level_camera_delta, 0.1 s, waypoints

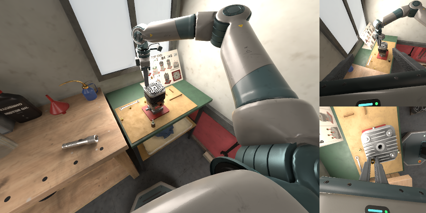R -81 387 559, 0 100 0, 19 0 -98, 12. L -363 -8 229, 45 52 72, 85 1 -53, 128. Base. Head -24 47. Camera 642, 0 73 68, 100 0 0

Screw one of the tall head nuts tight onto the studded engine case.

R500501500500518500494 L500500500500500500500 B500500500
